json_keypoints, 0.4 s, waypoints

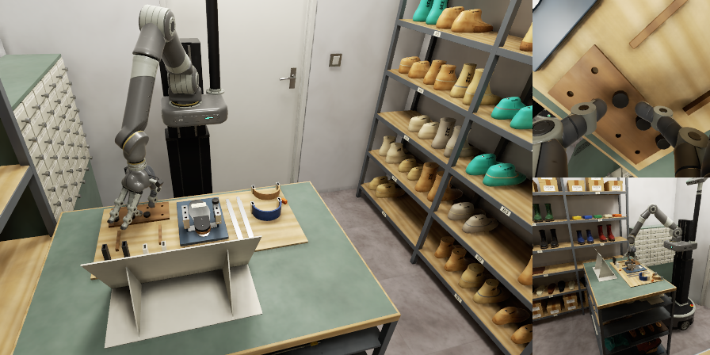R 528 -203 65, 0 0 -100, 70 -71 0, 35, tips 0 -30 176, 30 122 159, 0 28 178, -30 125 157. Base. Camera 1594 -71 858, -80 25 -55, 27 96 4
{"arm": {"points": [528.0, -203.0, 185.0, 508.7, -183.9, 64.9, 547.2, -222.8, 65.0], "thumb": [0.0, -30.2, 175.7], "index": [30.3, 122.2, 159.2], "middle": [0.0, 27.8, 178.1], "ring": [-30.3, 124.5, 157.2]}, "base": [0.0, 0.0, 0.000]}

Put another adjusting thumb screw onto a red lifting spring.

{"arm": {"points": [527.6, -203.0, 162.5, 508.4, -183.9, 42.5, 546.8, -222.9, 42.6], "thumb": [0.0, -29.9, 175.7], "index": [30.3, 124.9, 156.6], "middle": [0.0, 27.9, 178.0], "ring": [-30.3, 124.2, 157.5]}, "base": [-0.2, 0.0, 0.000]}
